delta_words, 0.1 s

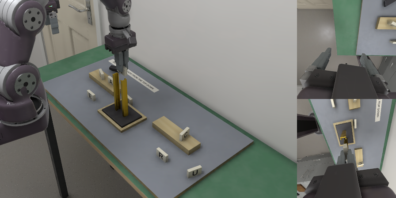R -93 630 1044, 0 100 -1, 78 0 63, 10. L -423 653 1419, 0 100 0, 49 0 -87, 94. Base. Camera 871, 0 59 81, 100 0 0

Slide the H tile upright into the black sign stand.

R left 9 down 5 away 5 ccw 1 close 10 L right 0 tipaway 0 B500500500
